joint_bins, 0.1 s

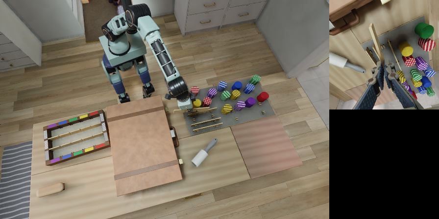R joints -23 43 -20 70 33 63 -74, 651 201 226, 11 29 -95, -93 36 0, 4. Torso joints 426. Base. Camera 918 -81 1116, -34 16 -93, 43 90 -1

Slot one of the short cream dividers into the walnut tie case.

131 120 126 137 127 127 126 0 128 128 128 128
